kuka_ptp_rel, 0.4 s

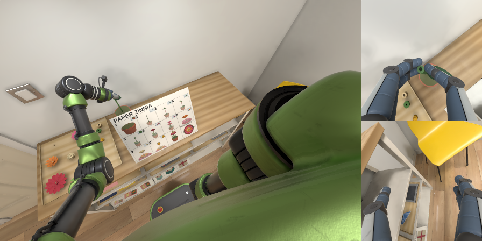R joints 97 -18 93 78 -70 33, 201 -598 800, 37 -68 -63, -92 -20 -33, 126, tips 0 -75 146, 12 74 147, -12 74 147. L joints -7 36 86 42 -104 53, 737 46 1090, 63 -26 -73, -62 -73 -28, 6, tips 0 13 145, 12 -7 146, -12 -12 147. Torso joints 668. Base. Camera 93 -34 1659, 46 -25 -85, -48 -88 0

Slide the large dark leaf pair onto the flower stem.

L: PTP_REL {A1 -0.81, A2 -1.04, A3 -0.06, A4 -2.76, A5 1.15, A6 -1.61}
L: GRIP(3.8)
